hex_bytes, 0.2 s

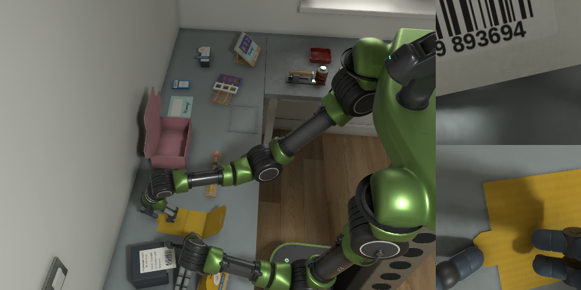R -208 1293 715, 20 98 -5, 96 -20 -21, 37, tips 0 -28 129, 12 26 131, -12 26 130. L -116 1300 550, -23 97 0, 15 3 99, 126, tips 0 102 128, 12 -102 129, -12 -102 129. Base. Camera 1300, 0 77 64, 100 1 0

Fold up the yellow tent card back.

7FD80B7E6800800800B6B80080180D80080080080080080080080080080080080000080080D7FA800800800800800800800800800
